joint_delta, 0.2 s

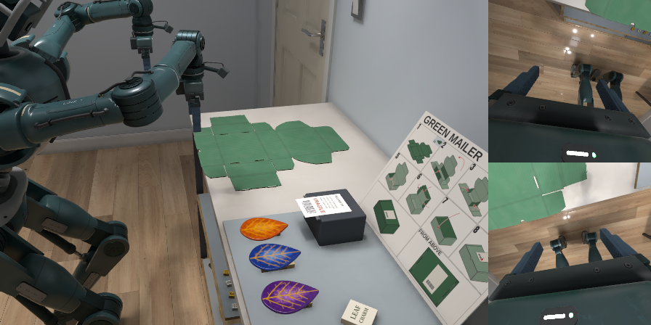R joints 102 15 -87 82 -80 98 -113, 480 -25 982, 0 0 -100, 0 -100 0, 110. L joints 145 74 -127 115 110 -99 38, 362 355 1008, 0 0 -100, 0 -100 0, 110. Torso joints 307. Base. Camera 389 -1164 1479, 17 85 -49, 98 -20 0

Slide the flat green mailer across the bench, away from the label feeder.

R500500500501500500501500 L501501500501500500500500 B507533502
